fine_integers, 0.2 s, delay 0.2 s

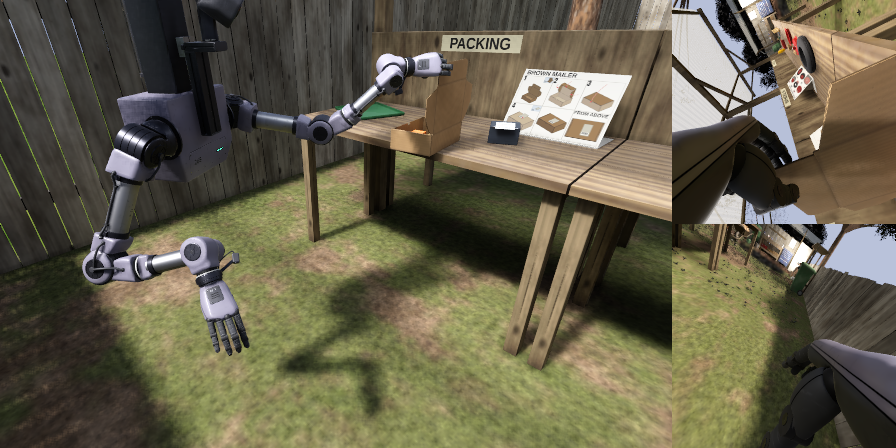R 361 -410 650, 7 0 -100, 74 -67 5, 96, tips 15 -12 123, 26 105 124, 5 106 125, -16 106 122, -40 102 103. L 772 510 1160, 42 89 -17, -90 39 -18, 26, tips 15 -27 125, 22 -67 126, 5 -67 126, -11 -40 66, -27 -38 59. Base. Camera 829 -991 1332, -27 84 -48, 96 29 -3
36095,-40973,65006,28499,12558,1063,9600,1503,-1207,12306,2592,10544,12443,500,10635,12532,-1610,10620,12174,-3972,10203,10318,77180,51022,116031,-10944,14224,6867,2579,1453,-2657,12459,2229,-6742,12558,500,-6730,12555,-1131,-4010,6573,-2708,-3774,5902,0,0,0

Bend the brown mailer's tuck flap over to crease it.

36061,-41013,64985,28499,12555,1054,9600,1499,-1201,12307,2591,10539,12445,500,10631,12533,-1610,10615,12175,-3972,10200,10320,77151,50979,116010,-11001,14176,6920,2018,1453,-3057,12459,2229,-6342,12558,500,-6330,12555,-1139,-4008,6582,-2737,-3767,5910,5,-5,-1
